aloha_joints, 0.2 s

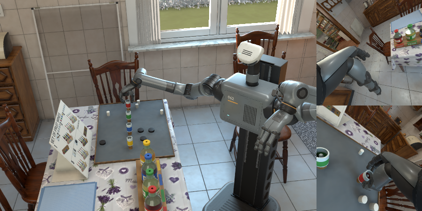R joints -26 47 61 80 48 -70 -2, 167 -838 83, 0 1 -100, 60 -80 -1, 41, tips 17 18 123, 26 75 125, 6 76 125, -13 41 66. L joints 57 114 -16 123 114 -78 32, 461 298 459, 1 -1 -100, -99 17 -1, 96, tips 17 13 122, 29 -106 123, 6 -107 125, -18 -107 121. Torso joints 587. Base. Camera 1533 725 1321, -62 -58 -53, -66 75 -4
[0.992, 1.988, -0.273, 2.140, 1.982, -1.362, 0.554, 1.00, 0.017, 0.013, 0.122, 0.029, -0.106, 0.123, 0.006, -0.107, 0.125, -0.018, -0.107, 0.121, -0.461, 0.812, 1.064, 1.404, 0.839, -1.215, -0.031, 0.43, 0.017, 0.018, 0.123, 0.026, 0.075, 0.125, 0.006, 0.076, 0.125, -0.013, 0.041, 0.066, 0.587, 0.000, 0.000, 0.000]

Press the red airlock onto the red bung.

[0.992, 1.988, -0.273, 2.140, 1.981, -1.362, 0.554, 1.00, 0.017, 0.013, 0.122, 0.029, -0.106, 0.123, 0.006, -0.107, 0.125, -0.018, -0.107, 0.121, -0.457, 0.804, 1.057, 1.395, 0.836, -1.201, -0.038, 0.23, 0.017, 0.027, 0.123, 0.025, 0.063, 0.125, 0.006, 0.063, 0.125, -0.013, 0.041, 0.067, 0.587, 0.000, 0.000, 0.000]
